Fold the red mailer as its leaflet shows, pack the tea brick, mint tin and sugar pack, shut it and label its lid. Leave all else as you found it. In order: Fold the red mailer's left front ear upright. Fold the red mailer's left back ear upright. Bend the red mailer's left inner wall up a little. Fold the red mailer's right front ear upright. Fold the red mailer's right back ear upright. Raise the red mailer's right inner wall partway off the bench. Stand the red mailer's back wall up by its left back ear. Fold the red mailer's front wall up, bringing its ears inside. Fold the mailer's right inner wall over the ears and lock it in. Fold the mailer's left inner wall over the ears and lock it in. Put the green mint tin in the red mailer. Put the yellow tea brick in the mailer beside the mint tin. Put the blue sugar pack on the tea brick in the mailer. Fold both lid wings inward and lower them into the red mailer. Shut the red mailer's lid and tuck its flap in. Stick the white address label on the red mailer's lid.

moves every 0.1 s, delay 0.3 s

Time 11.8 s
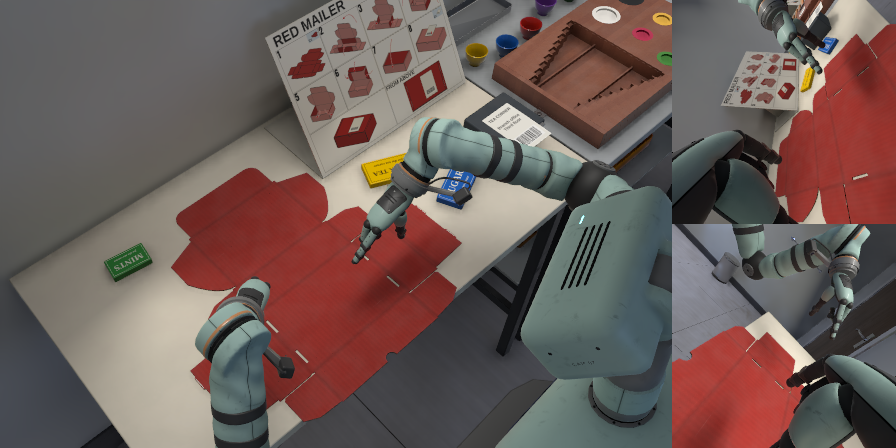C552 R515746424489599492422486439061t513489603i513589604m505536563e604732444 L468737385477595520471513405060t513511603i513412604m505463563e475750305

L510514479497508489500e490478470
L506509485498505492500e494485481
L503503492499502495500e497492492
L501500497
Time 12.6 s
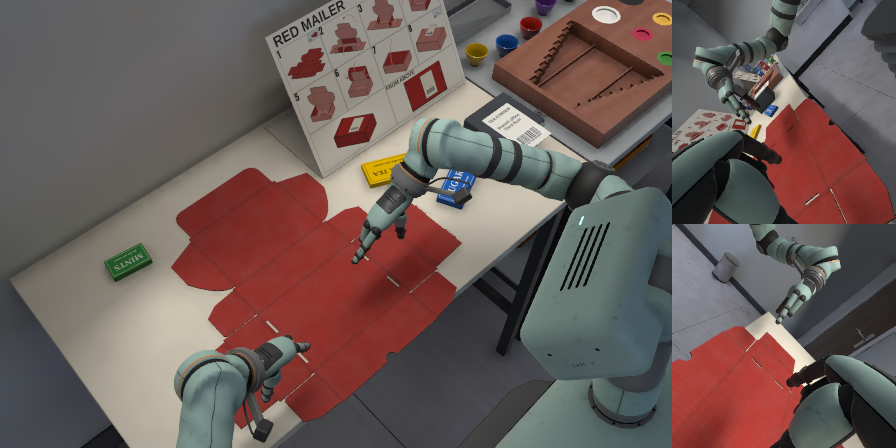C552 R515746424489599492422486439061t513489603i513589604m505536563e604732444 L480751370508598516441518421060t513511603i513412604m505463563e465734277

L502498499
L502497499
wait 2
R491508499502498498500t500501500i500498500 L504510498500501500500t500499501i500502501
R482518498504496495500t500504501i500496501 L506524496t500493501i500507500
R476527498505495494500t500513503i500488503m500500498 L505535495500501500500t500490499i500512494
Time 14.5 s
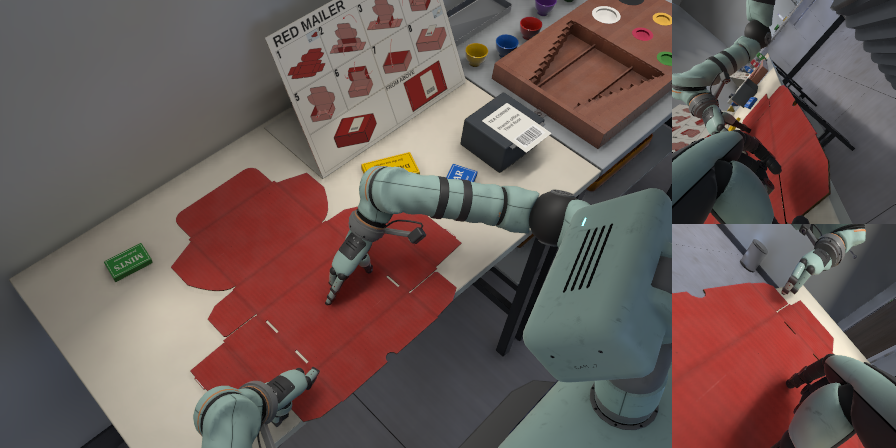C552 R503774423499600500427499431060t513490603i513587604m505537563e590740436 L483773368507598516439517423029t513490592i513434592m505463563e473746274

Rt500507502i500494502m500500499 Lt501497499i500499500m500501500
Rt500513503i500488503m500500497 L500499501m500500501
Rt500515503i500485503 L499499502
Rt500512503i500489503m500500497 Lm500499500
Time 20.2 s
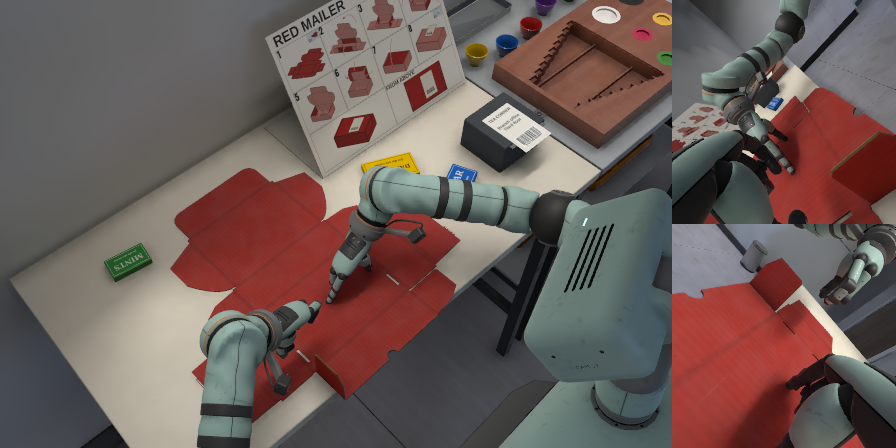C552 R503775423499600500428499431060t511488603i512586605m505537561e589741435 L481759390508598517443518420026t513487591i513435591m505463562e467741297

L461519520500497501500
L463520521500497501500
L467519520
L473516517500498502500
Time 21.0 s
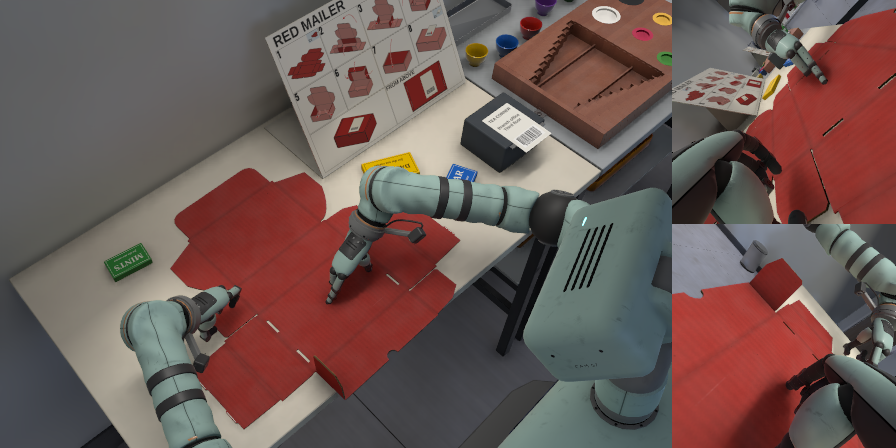C552 R503775423499600500428499431060t511488603i512586605m505537561e590741435 L448772405506598517447518417026t513487591i513435591m505463562e468736317

hold
hold
hold
L501500500
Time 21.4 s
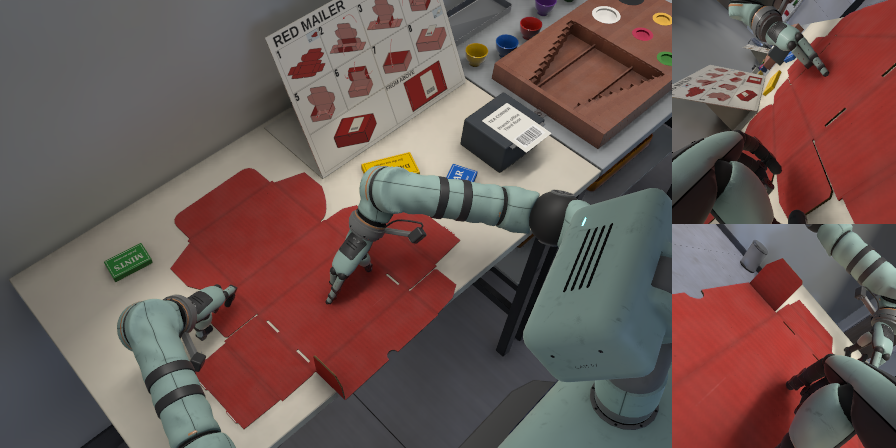C552 R503775423499600500428499431060t511488603i512586605m505537561e590741436 L447773405505598517447517417026t513487591i513435591m505463562e469735319

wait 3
L501503500500499500500
L501507500
L501509499501499500500
L501508500
L503504502
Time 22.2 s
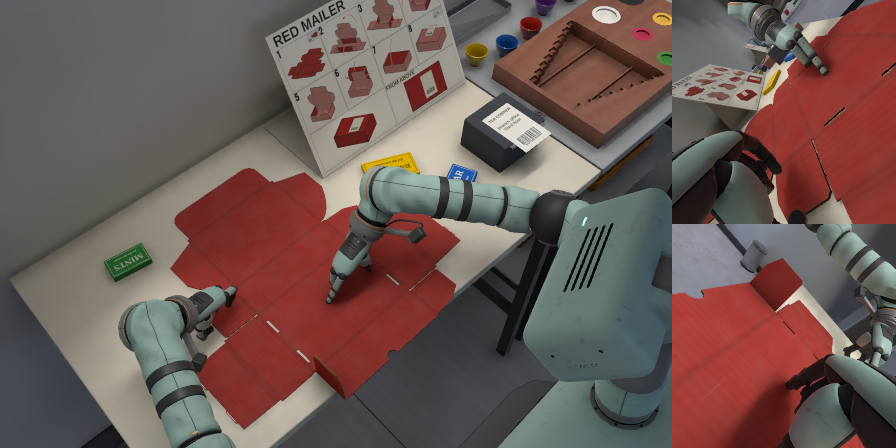C552 R503775423499600500428499431060t511489603i512586605m505537561e590741436 L447774405505598517448517416026t513487591i513435591m505463562e469736318

L505501504
L504501504
L503501503t501500500
hold
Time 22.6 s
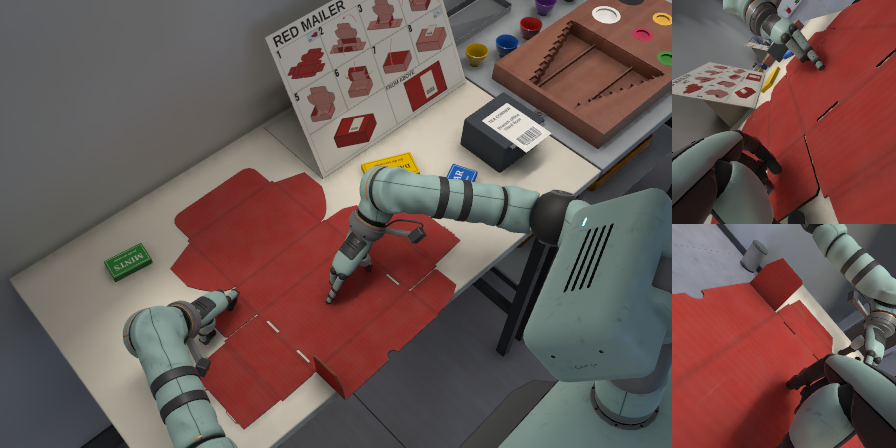C552 R503775423499600500428499431060t511489603i512586605m505537561e590741436 L448777405505598518449518416026t513487590i513435591m505463562e470737318

L501500501t501499500
L501498501
L501496501
L502494501
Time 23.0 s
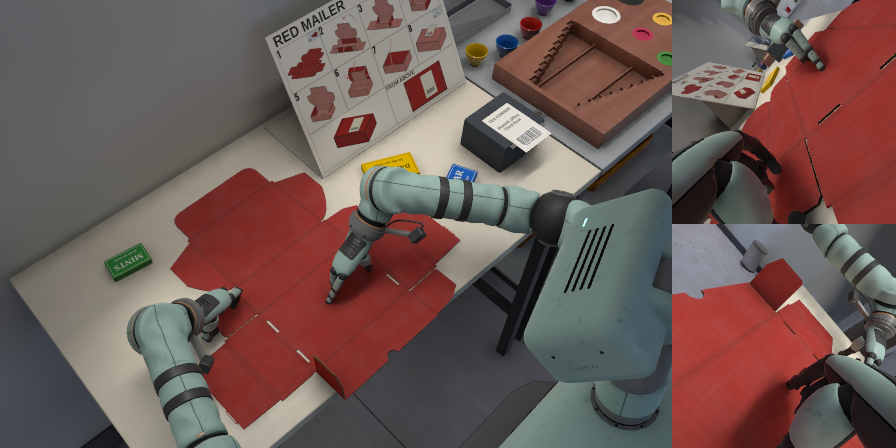C552 R503775423499600500428499431060t511489603i512586605m505537561e590741436 L449777406504598518449517416026t513488591i513435591m505463562e470737319

L502492502t501498499
L503490502
L504489503
L505487504
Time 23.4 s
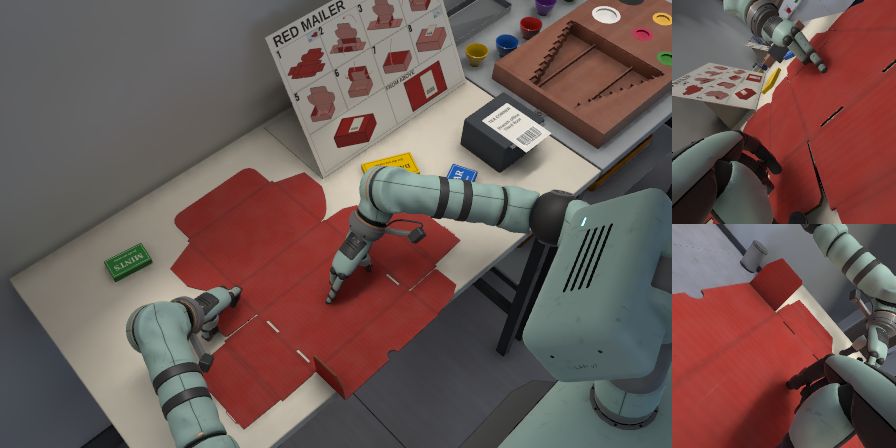C552 R503775423499600500428499431060t511489603i512586605m505537561e590741436 L449775407505598518449518416026t513488591i513435591m505463562e470737319

L506485506t503497499
L508484507
L510484509t503497499
L512486511
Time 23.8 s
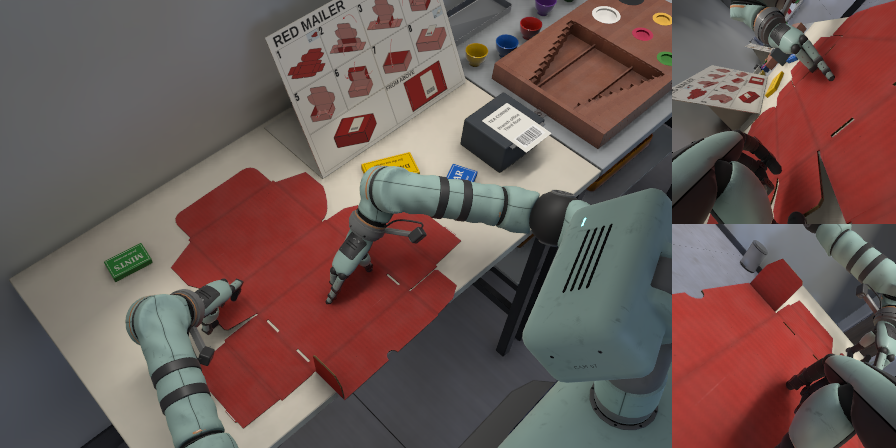C552 R503775423499600500428499431061t512488603i512586605m505537561e590741436 L450770407504598518449518416026t512488591i513435591m505463562e469736318

L514488512
L515491514
L517495515t504499500
L518500517
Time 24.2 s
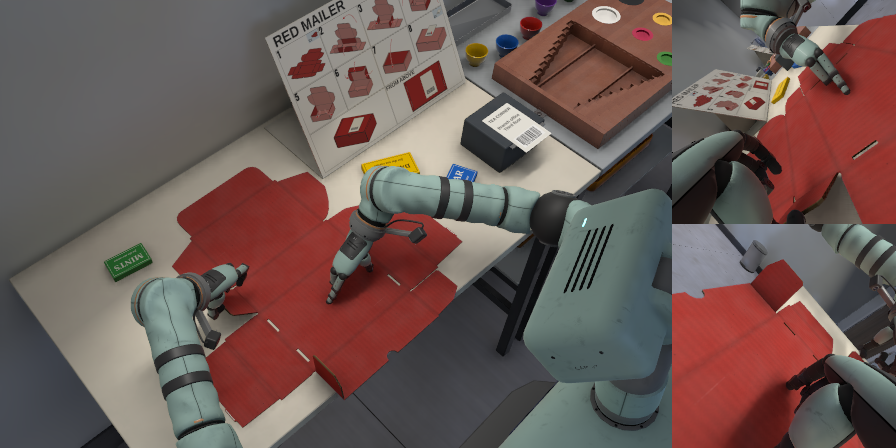C552 R503775423499600500428499431061t512488603i512586605m505537561e590741436 L454764411504598518449518416025t512487590i513435591m505463562e468733320

L518506517
L517511516t503502501
L516515515t503505502
L514517514t502508502
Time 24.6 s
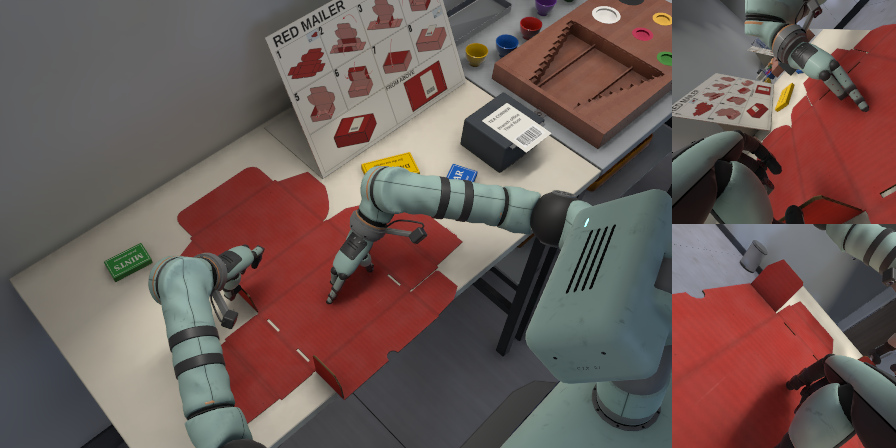C552 R503775423499600500428499431061t512488603i512586605m505537561e590741435 L460760418504598518448517416022t513483589i513435591m505463562e470731325

L514512513t500504501
L514512512t499503501
L512514511
L509518508t498501500
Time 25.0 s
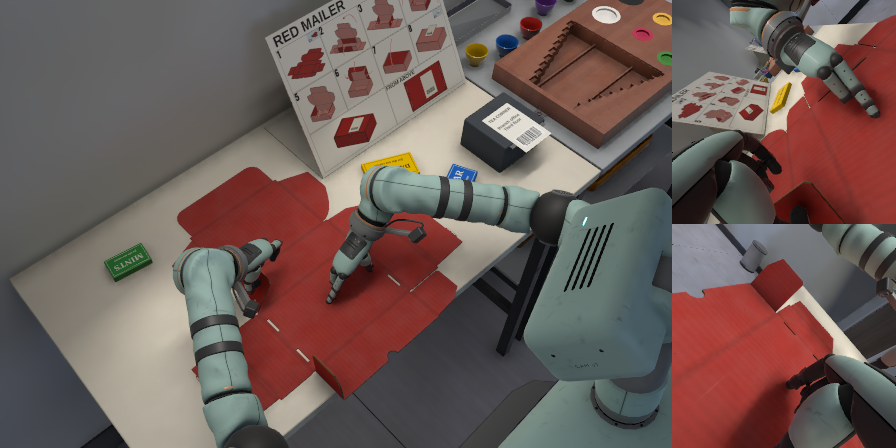C552 R503775423499600500428499431061t513488603i512586605m505537561e590741436 L467766424505598517449517416025t516487590i513435591m505463562e473733330

L506519506t498499500
L503512503
L501503501t500499500
L499498499t500499500
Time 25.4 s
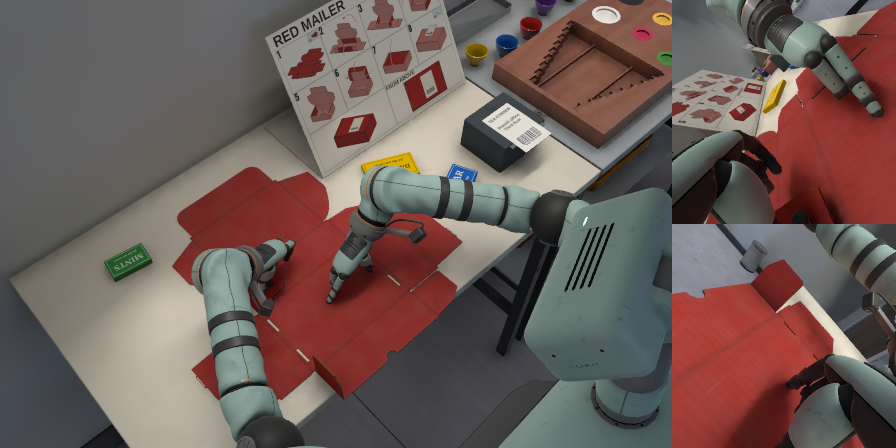C552 R503775423499600500428499431061t512488603i512586605m505537561e590741436 L472773429505598518449518416027t515489591i513435591m505463562e478735334

L498492498
L496484496
L494478494t500499500
L489470488500501499500
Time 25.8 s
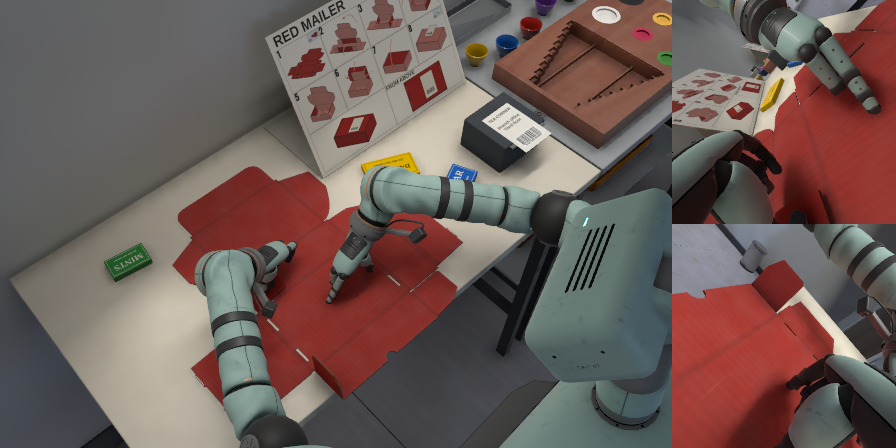C552 R503775423499600500427499431061t512488603i512586605m505537561e590741435 L472773429504598518449517416026t514488591i513435591m505463562e479736335

L485466481499502499500
L486474470499503499500
L488484461499504499500
L489491455499504498500
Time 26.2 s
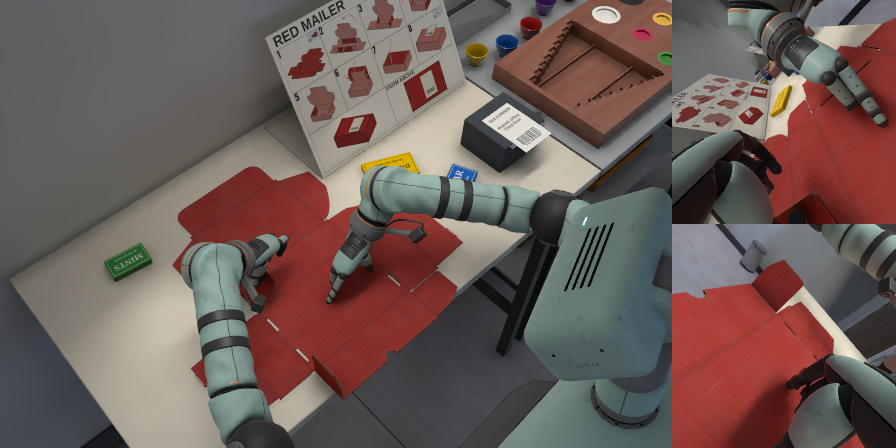C552 R503775423499600500428499431061t513488603i512586605m505537561e590741436 L468763425505598518448518416025t513487591i513435591m505463562e475733331

L489495454499504498500
L488501455499503499500
L488507457499503499500
L486515459499504498500
